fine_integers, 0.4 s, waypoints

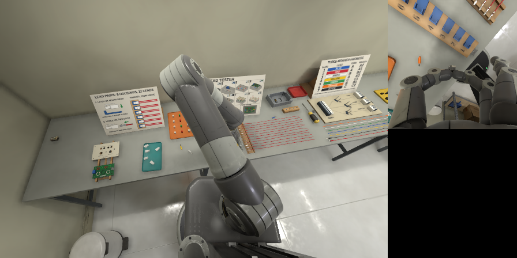R 439 -43 105, -6 -5 -100, -73 -67 8, 0, tips 0 -13 158, 30 95 176, 0 9 160, -30 94 176. Base. Camera 8 157 989, 53 0 -85, 1 -100 0
43933,-4322,10475,28116,-12349,-551,0,0,-1301,15847,3034,9456,17612,0,944,16012,-3035,9447,17636,0,0,0

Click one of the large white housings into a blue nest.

44574,-11918,8875,24465,-18798,-714,0,0,-592,15420,3034,9466,17602,0,-221,15319,-3034,9547,17635,25,0,0
